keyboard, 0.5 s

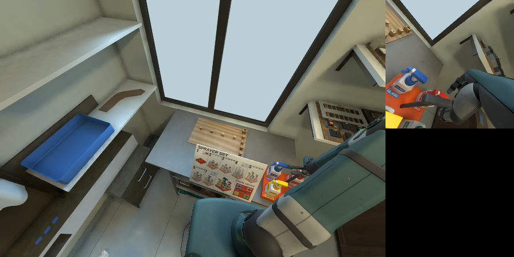R 585 736 287, 23 96 -16, 56 0 83, 24, tips 14 19 124, 16 74 125, 6 43 74. Base. Camera 1028, 0 79 61, 100 0 0

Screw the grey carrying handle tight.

> f9 l1 x1 thumb 2 1 1
